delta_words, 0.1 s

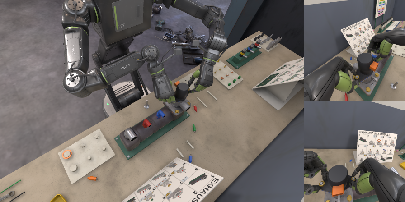R 131 608 396, 43 90 7, 14 1 -99, 4, tips 14 33 123, 16 61 124, 6 43 69, -10 40 61, -21 39 55. L 214 610 454, -43 90 -5, -13 -1 99, 6, tips 16 -32 124, 15 -62 125, 7 -43 69, -10 -41 61, -21 -40 55. Base. Camera 821, 5 85 53, 100 -6 0

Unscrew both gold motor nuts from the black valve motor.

R left 1 down 1 cw 2 close 4t502510497i501489497m500500499r500501499l500501499 L left 1 cw 2 close 6t500491497i501507498m500500499r499500500l500500499
